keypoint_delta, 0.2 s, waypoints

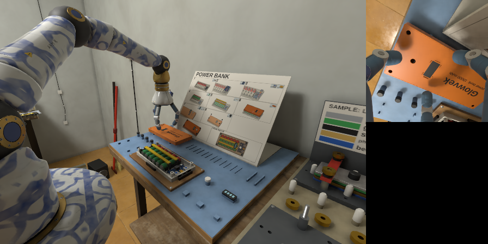R -89 270 747, 0 100 -1, 66 -1 -75, 77, tips 0 -46 146, 41 23 146, -40 23 146. Base. Camera 1184, 0 33 94, 100 1 0

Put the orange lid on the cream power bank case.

R500501500482500525522500478t500483501i514508501m486508500 B500500500
